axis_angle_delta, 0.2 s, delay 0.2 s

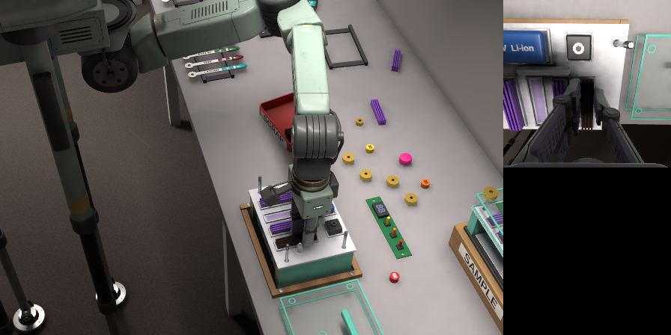R 496 -428 94, 0 0 -100, -1 -100 0, 15. Base. Camera 164 -1179 1135, 20 65 -73, 96 -29 0

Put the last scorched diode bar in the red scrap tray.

position: 0.0 0.0 3.3; gripper: 1.0
base: 0.0 0.0 0.0
